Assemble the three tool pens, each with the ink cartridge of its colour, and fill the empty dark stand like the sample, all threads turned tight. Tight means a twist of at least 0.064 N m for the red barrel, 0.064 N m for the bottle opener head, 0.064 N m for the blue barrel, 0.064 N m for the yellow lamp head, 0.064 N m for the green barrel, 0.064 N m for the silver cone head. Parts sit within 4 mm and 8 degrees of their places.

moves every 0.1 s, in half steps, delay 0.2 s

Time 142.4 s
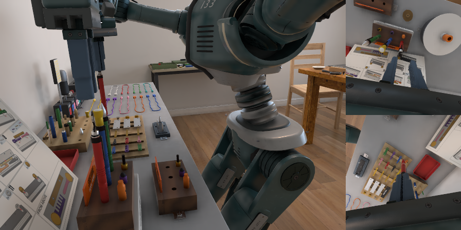C518 R453522415500600500444500417002e454478486 L476520329500600500519500402027e547483299

B488526533
B491521526
B494515518
B497508509
hold
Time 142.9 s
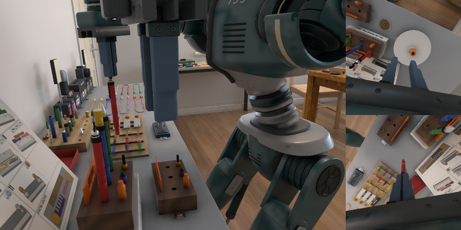C518 R465521392500600500454500411002e457478466 L498520309500600500530500405027e568483289

hold
hold
hold
hold
hold
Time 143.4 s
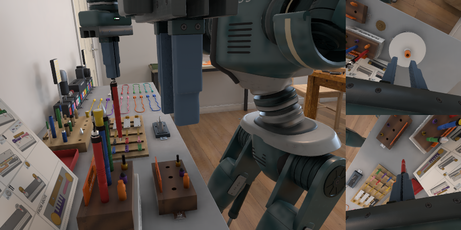C518 R467522389500600500455500411002e457478463 L501520307500600500532500405027e571483288

R502500499500496500500
R511502491500478500500
R524506484500456500500
R539512474501432498500
R548514466501414498500
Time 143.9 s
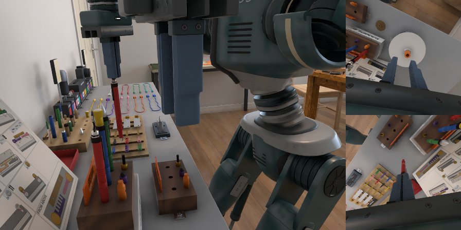C518 R468522388500600500461500408002e457478462 L501520307500600500532500405027e571483287

R553514464500404500500
R553514464500402500500
R553516462501402498500
R553518462501402498500
R552524466501402498500
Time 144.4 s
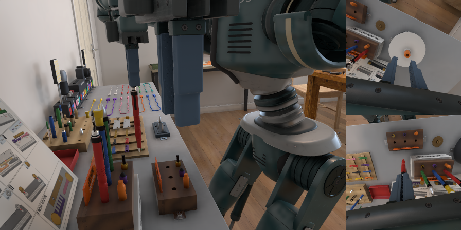C518 R480525380500600500537500407002e459482451 L501520307500600500532500405027e571483287

R547530468501402498500
R540540472501402498500
R534546477501408498500
R521542485500426500500
R509530492498446499500
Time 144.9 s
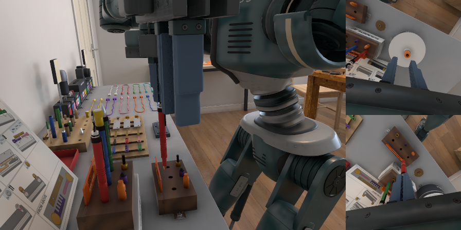C518 R494533370500600500596500473002e463488438 L501520307500600500532500405027e571483287

R502516499500470500500
hold
R500500500
hold
R500500500
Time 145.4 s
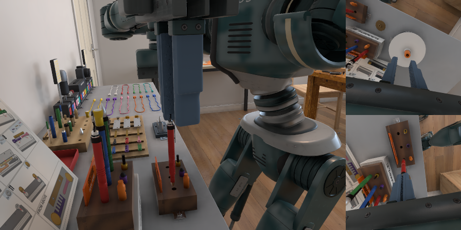C518 R497540368500600500599500515002e464492435 L501520307500600500532500405027e571483287

R502504501
R504508501
R502510501
R500508500
R500508500
R500508500
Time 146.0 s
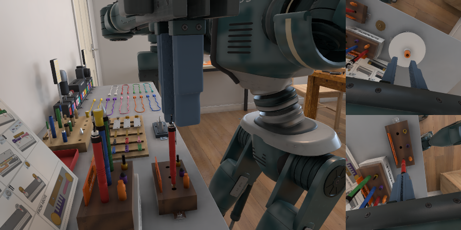C518 R497541368500600500599500515002e464493435 L501520307500600500532500405027e571483287

R500510500
R500510500
R500508500
hold
hold
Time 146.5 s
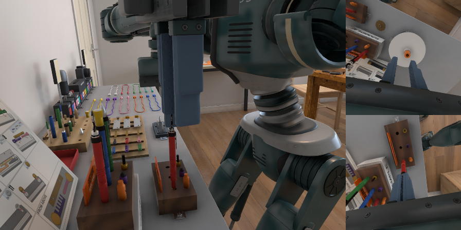C518 R497544368500600500599500515002e464494435 L501520307500600500532500405027e571483287

hold
R500510500
R499518502501500498500
R501522502
R501522502500500500518
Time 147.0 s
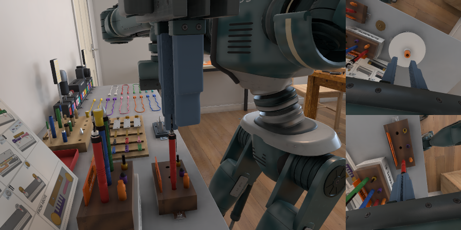C518 R497546368500600500599500515002e463495436 L501520307500600500532500405027e571483287

R499514502
R500504500
hold
R500496500
R500474500
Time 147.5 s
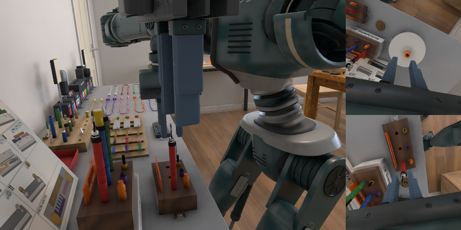C518 R497549369500600500599500515020e463497436 L501520307500600500532500405027e571483287

R500448500
R500438500500504500500
R495446503500508500500
R480474517500512500500
R462502537500514500500
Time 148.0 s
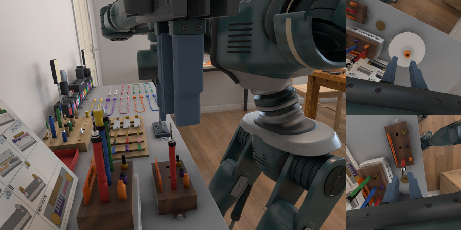C518 R497539369500600500599500513020e464492436 L501520307500600500532500405027e571483287

R444528554500518500500
R434544566500524500500
R432558567500526500500
R440566559500524500500
R459570540500520500500
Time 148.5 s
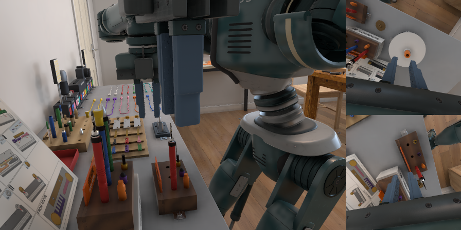C518 R482545383500600500600500493020e456496454 L501520307500600500532500405027e571483287

R479564523500516500500
R491540510500510500500
R498514501
hold
hold
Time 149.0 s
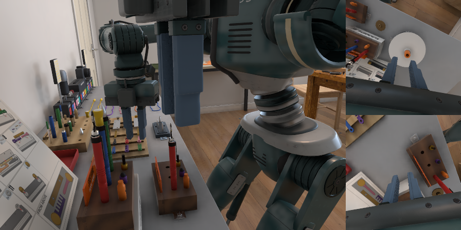C518 R476558389500600500598500481020e455503462 L501520307500600500532500405027e571483287

B501499499
B505495489
B511489474
B515484464
B514486467
B508492482
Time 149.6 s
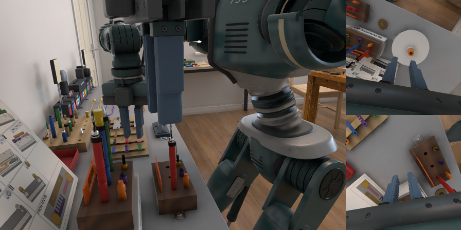C518 R473558393500600500597500477020e454503466 L495520310500600500528500404027e564483289

hold
hold
hold
hold
hold
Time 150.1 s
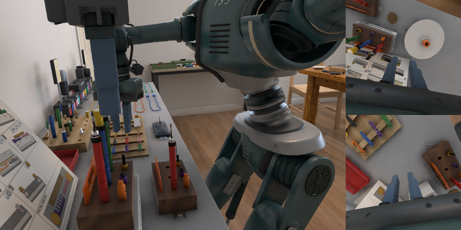C518 R466558401500600500596500471020e452503476 L483520317500600500522500403027e551483291

hold
R484500518500508500500
R465500540500518500500
R446500561500528500500
R436500575500532500500
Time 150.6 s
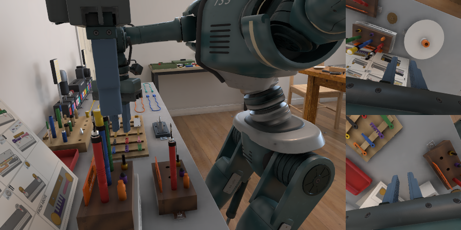C518 R463558404500600500595500468020e452503477 L483520317500600500522500403027e551483291

R432500582500536500500
R430500581500536500500
R430500581502536501500
R430500581502536501500
R430500581500536500500
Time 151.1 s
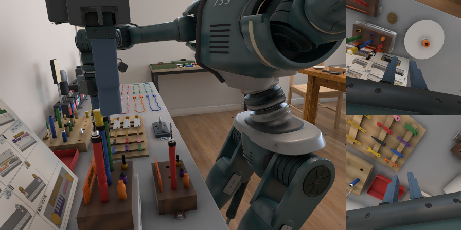C518 R444558427500600500578500437020e455502501 L483520317500600500522500403027e551483291

R430500581500536500500
R430500581500536500500
R430500581502536501500
R430500579502536501500
R428500579499536502500
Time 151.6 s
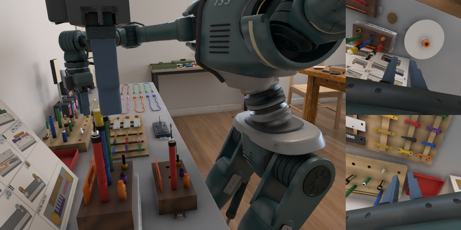C518 R425558449501600500553500415020e461502515 L483520317500600500522500403027e551483291

R428500581499536502500
R430500581502536501500
R430500581502536501500
R428498581500536500500
R428498581500534500500
